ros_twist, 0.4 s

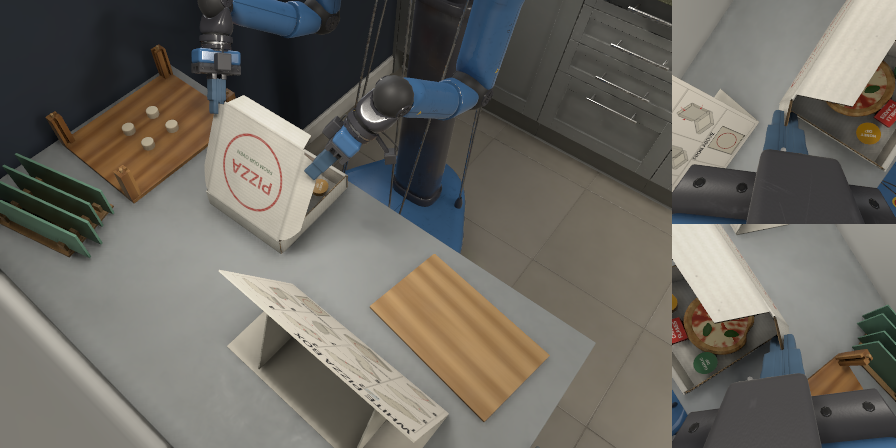R 517 -180 221, 57 43 -70, 82 -38 43, 2. L 512 100 220, 58 -40 -71, -80 -42 -43, 2. Base. Camera 1037 616 1109, -42 -37 -83, -65 76 -1

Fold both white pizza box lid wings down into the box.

right_twist: {linear: {x: -0.041, y: 0.019, z: -0.025}, angular: {x: 0.51, y: -0.10, z: -0.92}}
right_gripper: {position: 0.000}
left_twist: {linear: {x: -0.040, y: -0.021, z: -0.025}, angular: {x: -0.51, y: -0.13, z: 0.91}}
left_gripper: {position: 0.000}
cmd_vel: {linear: {x: 0.000, y: 0.000}, angular: {z: 0.000}}
